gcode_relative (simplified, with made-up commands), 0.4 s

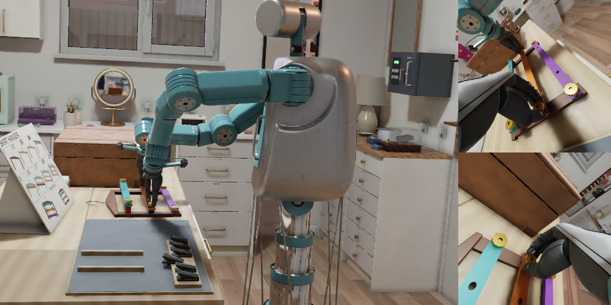R 565 -252 48, 0 0 -100, 8 -100 0, 16, tips 14 31 124, 24 61 125, 7 63 125. L 461 50 48, 0 1 -100, -42 91 1, 15, tips 15 -32 124, 24 -61 125, 6 -63 125. Base. Camera 45 2000 530, 9 -98 -15, -99 -10 5

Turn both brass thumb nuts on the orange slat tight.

T1 G91 G1 X1.0 Y-0.4 Z0.2 A-0.1 B0.1 C1.5 S0.8
T1 M100 (middle) -0.5 1.2 -0.1
T2 G91 G1 X-0.2 Y0.3 Z-0.4 A0.0 B0.0 C1.5 S0.4
T2 M100 (thumb) 0.0 1.0 0.2
T2 M100 (middle) 0.1 -1.3 1.0
